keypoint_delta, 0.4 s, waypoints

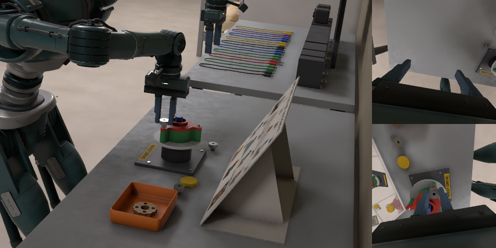R -11 584 1508, -1 100 0, -98 -1 20, 25. L 124 478 1923, 0 100 0, -27 0 -96, 110. Base. Camera 1540, 3 37 93, 100 -8 0

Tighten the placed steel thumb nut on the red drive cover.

R501500499475500482524500519 L500500500 B500500500
